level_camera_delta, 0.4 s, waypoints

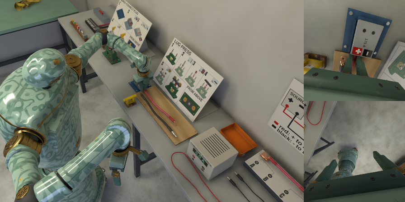R -80 835 453, 0 100 0, -15 0 -99, 110. L -16 1096 1120, 1 100 -1, 84 0 54, 12. Base. Camera 1112, 2 73 68, 100 -3 0

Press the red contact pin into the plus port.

R499500501500500500500 L502500498502500501488 B500500500
